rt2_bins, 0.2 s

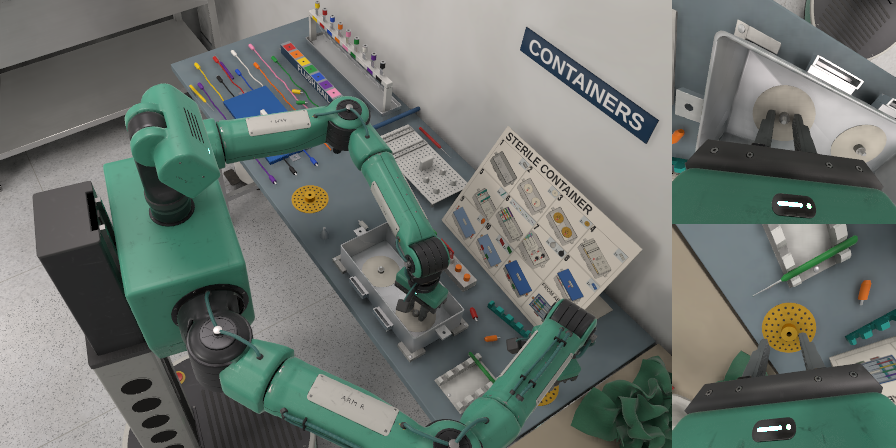R 686 -385 60, 1 -1 -100, 6 100 -1, 44. L 518 -134 21, 0 0 -100, -46 89 1, 26. Base. Camera 83 -794 1274, 21 60 -77, 94 -34 0

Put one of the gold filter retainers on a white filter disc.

0 128 128 128 128 128 128 153 127 130 142 128 128 128 194 128 128 128
